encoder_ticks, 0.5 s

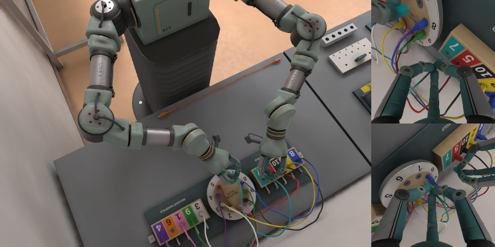R joints 92 33 -108 97 59 -43 70, 665 -75 929, 64 39 -66, 57 34 75, 7, tips 0 -16 147, 9 2 144, -9 2 144. L joints 90 23 -104 79 69 -40 56, 719 32 928, 64 -39 -66, -57 35 -75, 7, tips 0 16 146, 9 -2 143, -9 -1 143. Torso joints 342. Base. Camera 716 -299 1868, -30 17 -94, 48 88 0
3097,2421,818,3149,2715,1556,2847,7,0,-16,147,9,2,144,-9,2,144,3068,2308,860,2952,2829,1591,2690,7,0,16,146,9,-2,143,-9,-1,143,342,0,0,2048

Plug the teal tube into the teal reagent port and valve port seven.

3089,2413,803,3144,2700,1559,2859,0,0,-15,146,-2,0,139,2,0,137,3060,2295,852,2930,2855,1587,2681,0,0,15,146,-3,1,136,3,1,136,344,0,0,2048
